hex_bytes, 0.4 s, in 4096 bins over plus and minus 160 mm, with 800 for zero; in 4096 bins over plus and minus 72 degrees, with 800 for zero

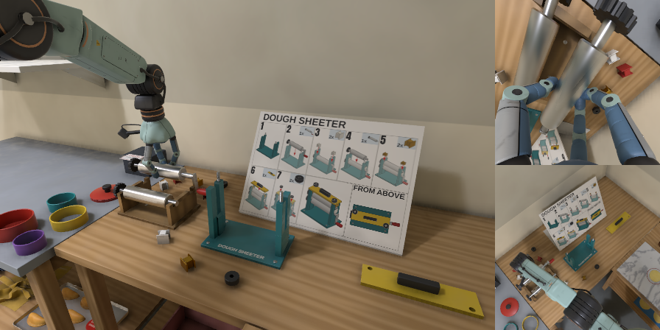R -247 327 771, 4 99 10, 40 -11 91, 24, tips 0 -41 147, 5 8 147, -6 8 147. Base. Camera 448, -1 39 92, 100 2 0

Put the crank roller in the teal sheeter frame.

7C28197CC800800800D38800800800800800800800800800800800800
